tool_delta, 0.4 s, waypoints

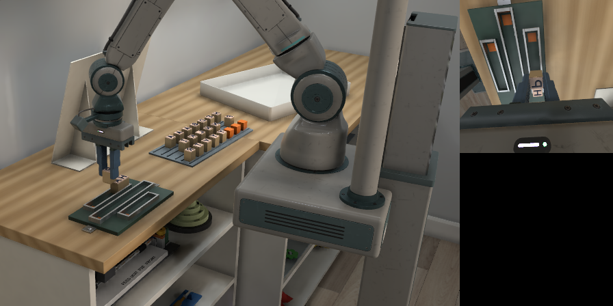R -242 631 1296, 0 100 0, -89 0 46, 21. Base. Camera 1505, 2 40 92, 100 -5 0

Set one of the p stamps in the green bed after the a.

R499498518500500500490 B500500500
